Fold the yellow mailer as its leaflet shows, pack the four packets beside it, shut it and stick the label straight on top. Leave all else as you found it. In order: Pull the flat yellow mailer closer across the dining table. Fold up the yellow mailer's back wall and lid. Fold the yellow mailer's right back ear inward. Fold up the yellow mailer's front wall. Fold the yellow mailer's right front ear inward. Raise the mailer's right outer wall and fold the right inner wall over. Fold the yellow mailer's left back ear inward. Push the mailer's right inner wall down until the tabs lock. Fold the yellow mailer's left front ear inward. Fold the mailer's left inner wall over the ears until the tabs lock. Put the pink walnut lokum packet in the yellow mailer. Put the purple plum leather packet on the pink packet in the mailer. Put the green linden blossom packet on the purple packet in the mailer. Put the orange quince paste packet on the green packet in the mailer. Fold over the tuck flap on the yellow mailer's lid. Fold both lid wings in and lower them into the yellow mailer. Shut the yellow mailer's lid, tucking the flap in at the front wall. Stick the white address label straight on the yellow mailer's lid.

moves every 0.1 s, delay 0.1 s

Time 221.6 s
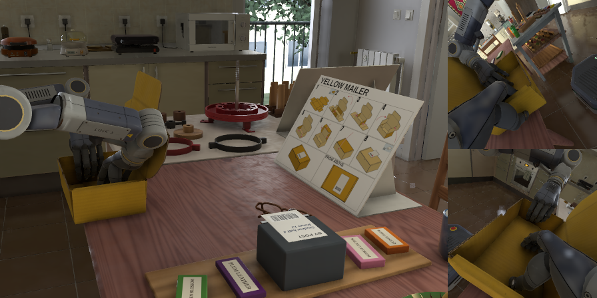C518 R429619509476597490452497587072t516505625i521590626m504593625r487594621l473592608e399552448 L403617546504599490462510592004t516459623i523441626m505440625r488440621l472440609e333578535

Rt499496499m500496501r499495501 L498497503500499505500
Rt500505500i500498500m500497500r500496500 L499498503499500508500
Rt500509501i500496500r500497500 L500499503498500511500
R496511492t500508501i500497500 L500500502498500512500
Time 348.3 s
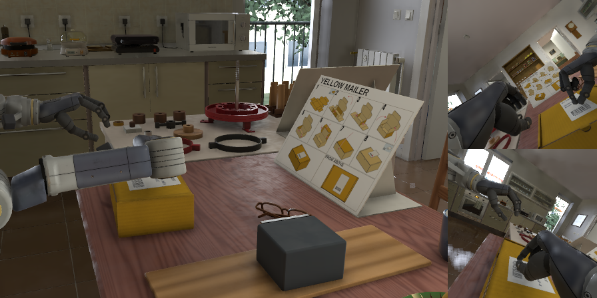C518 R449594492470580551492444583000t515539623i517553625m506544572r490540564l479539558e401580414 L424578518571567522436574480027t515474625i521432625m504432626r487432622l472430609e299549530

R497483477497507499500t500494501i499509500
R497483475496508499500t500494501
R497482473495508499500t500494501i499506501
R497482471495508499500
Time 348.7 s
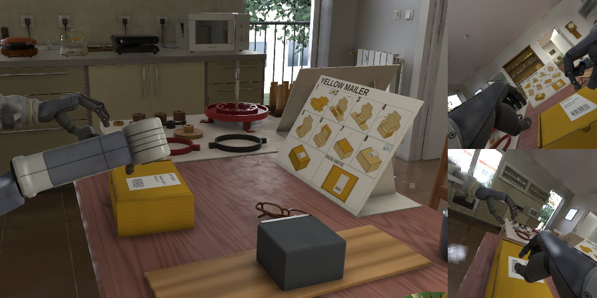C518 R448587481478584549501450587006t515532624i516561625m506544574r490540566l478539560e395582408 L424578517571567522436574480027t515474625i521432625m504432626r487432622l472430609e299549530

R497482470495509499500t500496500i499505500
R497482469495510499500t500496500i500504500
R496482470495509499500t500498500
R496484471495509499500t500496500i500505500
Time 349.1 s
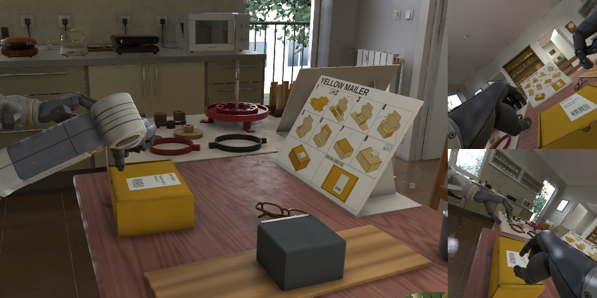C518 R447579468486588545513456589013t515527624i515566626m506544574r490540566l478539560e390583404 L424578517571567522436574480027t515474625i521432625m504432626r487432622l472430609e299549530

R496485472495509500500
R497486474495508500500t500494500i499506500
R497487477496507500500t500497500i499503500
R497489480496506500500t500494500i500505500
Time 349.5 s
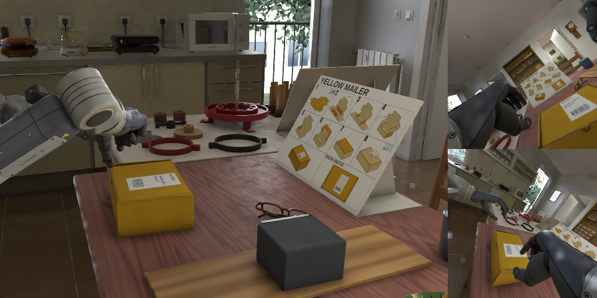C518 R446573457492591541525462589020t515523624i515572626m506544574r490540566l478539560e387583403 L424578517571567522436574480027t515474625i521432625m504432626r487432622l472430609e299549530

R498492484497504500500t500497500i500503500
R499494489498503500500t500494500i500506500
R499496493499502500500
R499498496499501500500
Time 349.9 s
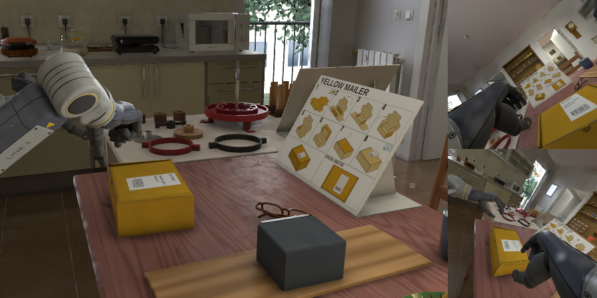C518 R446570451494592538530466589028t515517624i515577626m506544574r490540566l478539560e388583403 L424578517571567522436574480027t515474625i521432625m504432626r487432622l472430609e299549530

R499499498i500501500
hold
hold
hold
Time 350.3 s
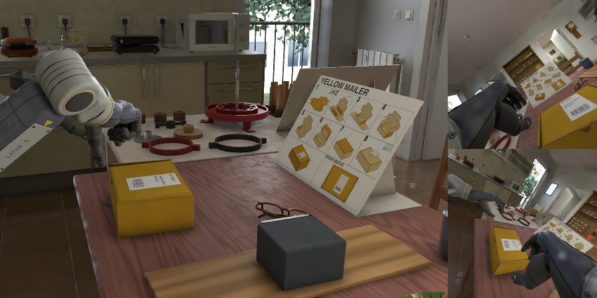C518 R446570451494593537530466589030t515516624i515578626m506544574r490540566l478539560e388583403 L424578517571567522436574480027t515474625i521432625m504432626r487432622l472430609e299549530

hold
hold
hold
hold
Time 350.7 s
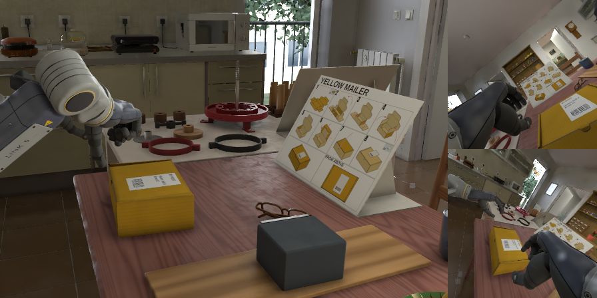C518 R446570451494593537530466589030t515516624i515578626m506544574r490540566l478539560e388583403 L424578517571567522436574480027t515474625i521432625m504432626r487432622l472430609e299549530

hold
hold
hold
hold
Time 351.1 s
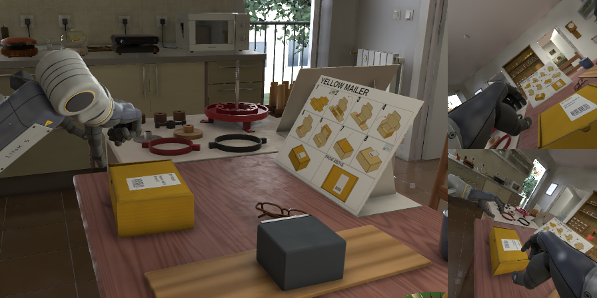C518 R446570451494593537530466589030t515516624i515578626m506544574r490540566l478539560e388583403 L424578517571567522436574480027t515474625i521432625m504432626r487432622l472430609e299549530

done
